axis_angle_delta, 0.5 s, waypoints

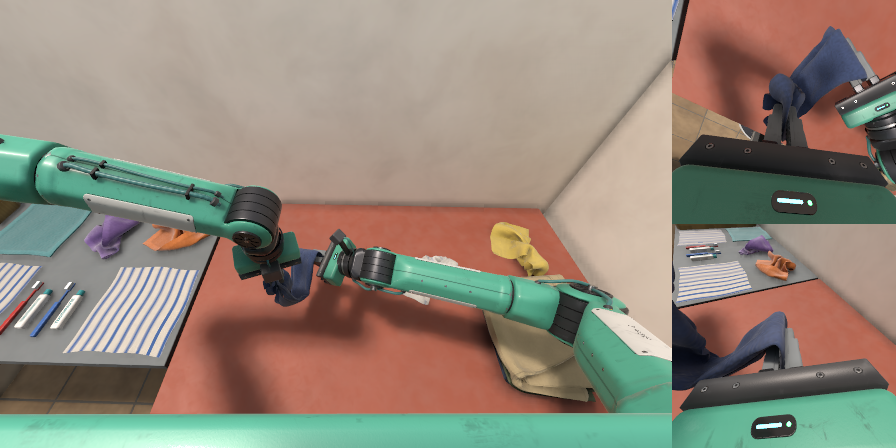R 545 74 986, 44 80 -41, 90 -38 23, 4. L 426 125 1073, 10 3 -100, 32 -95 1, 7. Base. Head 0 48. Camera 135 0 1570, 67 0 -75, 0 -100 0

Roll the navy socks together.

right position: 0.8 1.1 3.8; rotation: -0.17 -0.61 0.77 16.5; gripper: 0.0
left position: 0.0 0.0 0.0; rotation: -0.12 0.09 0.99 0.1; gripper: 0.5
base: 0.0 0.0 0.0
head: -0.1 0.0
